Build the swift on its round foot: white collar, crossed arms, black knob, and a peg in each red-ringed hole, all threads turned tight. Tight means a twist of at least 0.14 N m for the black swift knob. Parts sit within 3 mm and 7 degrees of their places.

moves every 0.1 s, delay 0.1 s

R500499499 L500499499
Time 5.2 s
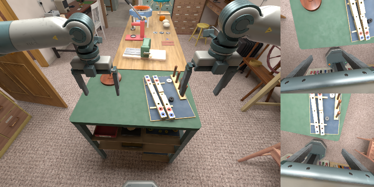C548 R559591330500600500600500500128e638535302 L458600337500600500600500500128e376537316 E500548

B501500496
B504502487
B508503473
B511505460
R500500500 B515506448
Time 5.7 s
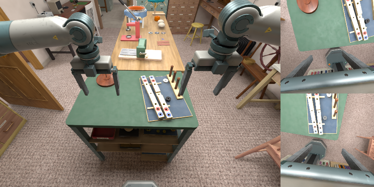C548 R559591330500600500600500500128e637535305 L458600337500600500600500500128e375537314 E500548

B518507438
B521507429
B522508423
B523508420
L500499498 B523508420
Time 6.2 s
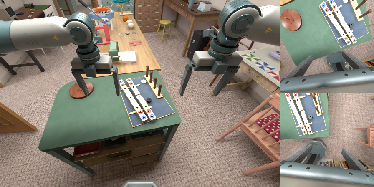C548 R559591330500600500600500500128e636535305 L458600337500600500600500500128e373537311 E500548

B522508422
B521508426
B519507432
B517506441
B514505452
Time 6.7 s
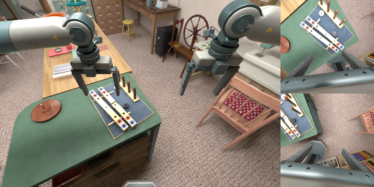C548 R559591330500600500600500500128e637535304 L458600337500600500600500500128e374537312 E500548

B510504465
B506503479
hold
hold
hold
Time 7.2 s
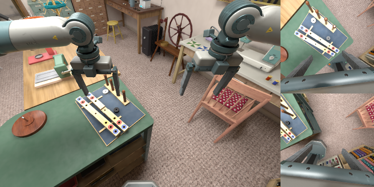C548 R559591329500600500600500500128e638535302 L458600336500600500600500500128e375537315 E500548

hold
hold
hold
E512500
E538500
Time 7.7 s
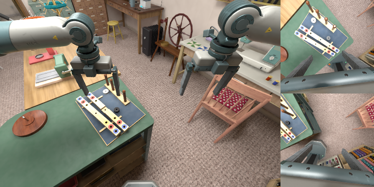C548 R559591330500600500600500500128e638535302 L458600337500600500600500500128e376537316 E500548

E572500
E603500
E621500
E620500
E601500
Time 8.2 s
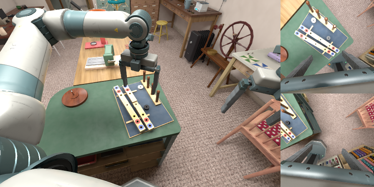C548 R596591297500600500591500459128e657535239 L506600345500600500591500459128e423537359 E525548

E566500
hold
hold
hold
hold
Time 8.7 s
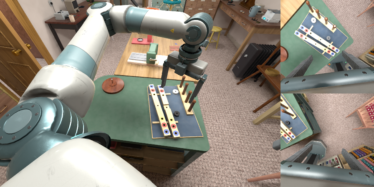C548 R612591266500600500575500434128e654535194 L540600338500600500576500435128e464537375 E541548

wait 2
L500501501500497500460
L501503504500494500460
L503507509500488500460
L505511514500483500467
L506513517500479500500
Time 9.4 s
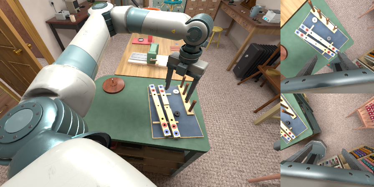C548 R612591266500600500575500434128e653535193 L541601339500600500579500439085e464538376 E541548

L506514518500477500500
L507514519501476500500
L506515519501476500500
L507515519501476500500
L507515519500476499500
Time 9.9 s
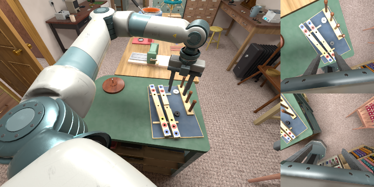C548 R612591266500600500575500434128e653535193 L543606346499600500593500465060e464542376 E541548

L507515518500477499500e503506500
L507515518500477499500
L507514518501477500500
L507514518501476500500
L507514519501476500500
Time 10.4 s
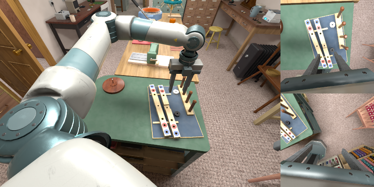C548 R612591266500600500575500434128e653535193 L547614355500600499600500502060e465545376 E541548

L507515519500476499500
L506515519500476499500
L506515519500476500500
L506515519501477500500
L507515518501477500500
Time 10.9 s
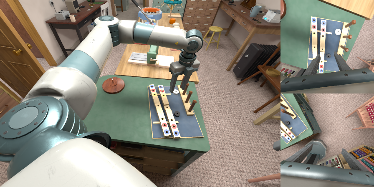C548 R612591266500600500575500434128e653535193 L550620362500600499594500533060e466549376 E541548

L507515518501477500500
L507514519500476500500
L507514519500476500500
L507515519501476499500
L507515518501477499500e508505499
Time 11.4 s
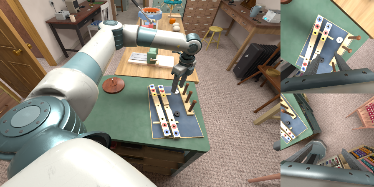C548 R612591266500600500575500434128e653535193 L553627371499600499575501566060e469552376 E541548

L507514518501477499500e509505499
L507514519500476500500
L507514519500476500500
L508514519500476500500
L507515518501477500500
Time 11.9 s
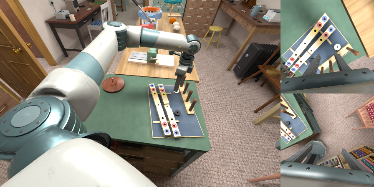C548 R612589266500600500575500434128e653534193 L557632380500600499548501588060e472553376 E541548

L507515518501477500500
L506515518501477500500
L507515519501476499500
L507515519501476499500
L507520518501478499500
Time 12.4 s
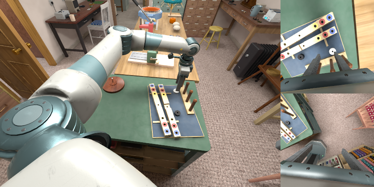C548 R612589266500600500575500434128e653534193 L560638388499600499515501599060e477557375 E541548

L506526515500480500500
L504528510500486500500
L501525505
L499516501
L499507500
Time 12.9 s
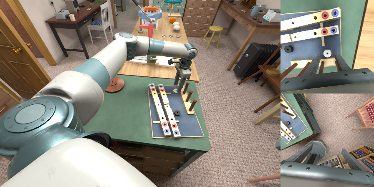C548 R612589266500600500575500434128e653534193 L562648394500600499490501599060e481563373 E541548

hold
hold
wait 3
L498498499
hold
L498498499
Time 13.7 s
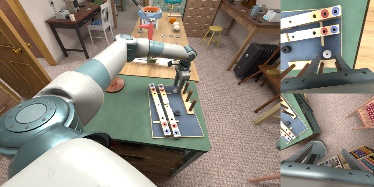C548 R612589266500600500575500434128e653534193 L562651394500600500489500599060e481564373 E541548

hold
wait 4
L500504498
L500510498e508503497
L500516498e508507496
L499516500
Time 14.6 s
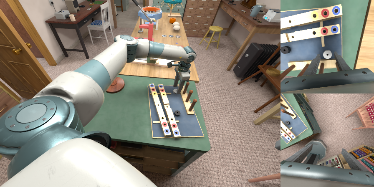C548 R612590266500600500575500434128e653535193 L562654393500600499489501599060e482566373 E541548

L499512499
hold
hold
L499499499501500500460
L499499500500500500460
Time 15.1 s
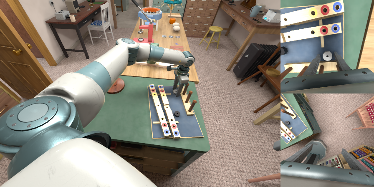C548 R611591266500600500575500434128e653535193 L562658393500600500489500599060e482568372 E541548

L499499500500500500460
L499499500500500500490
L499499499500500500490
L499499499500500500490
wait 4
L499490499
L499480499
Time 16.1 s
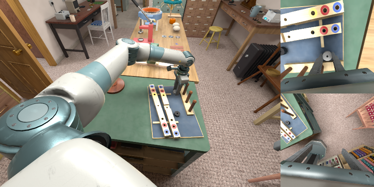C548 R612591266500600500575500434128e653535193 L562658394500600500489500599037e483568372 E541548

L499461500
L499447499
L498435500
L494433500500501500500
L478442503500504500500
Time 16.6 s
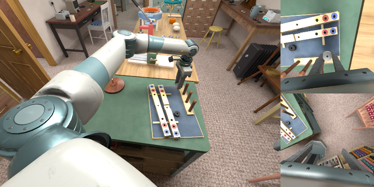C548 R611591266500600500575500434128e653535193 L562640394500600500489500599037e480560374 E541548

L460457506500508500500
L443476510500511500500
L434490512499512500500
L430499513499513500500
L430503512499513501500
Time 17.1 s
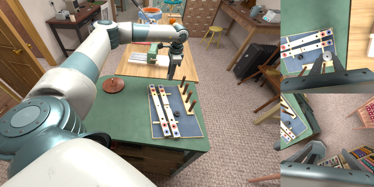C548 R612591266500600500575500434128e653535193 L543626397500600501502499600037e463552376 E541548

L430503511500514501500e442499497
L430503511500514501500e441499493
L430502512500514500500e443499491
L429503512499513500500e444502488
L430503512500513500500e446501486
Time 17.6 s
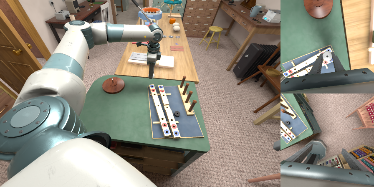C548 R612591266500600500575500434128e654535193 L514628402500600500522500598037e436552374 E541548

L430502512500513501500
L431502512500514501500
L431501512500514501500
L431502512500513500500
L430502512500513500500
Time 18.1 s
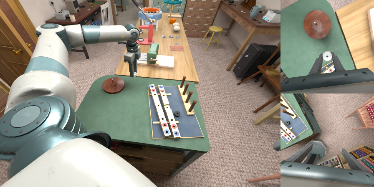C548 R612591266500600500575500434128e654535193 L485629408500600500541500591037e413552367 E541548

L430502512500513500500
L431503511500514501500
L435508511500513501500
L441514510500512501500
L459519506
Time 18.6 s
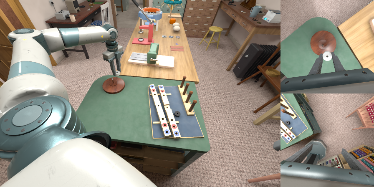C548 R612591266500600500575500434128e654535193 L456632413500600499558500582037e395553357 E541548

L477520503501504500500
L493514500
hold
L500501498
L500499498
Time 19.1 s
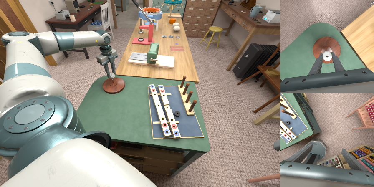C548 R612591266500600500575500434128e654535193 L448638415500600500562500578037e391554353 E541548

hold
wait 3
L502498498
hold
hold
hold
